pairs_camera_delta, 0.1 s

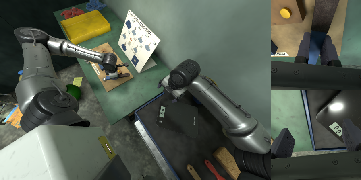R 170 12 473, 0 40 92, 63 71 -31, 94. L -155 -102 671, -7 33 94, 23 92 -31, 23. Base. Camera 638, 0 -40 -92

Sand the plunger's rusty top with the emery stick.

R: position x=+0 y=+0 z=+0 | L: position x=-32 y=-39 z=+2 rotation rx=-1.7 ry=-1.1 rz=-7.5 grip=-9 | base forward=+0 left=+0 turn_left=+0.0
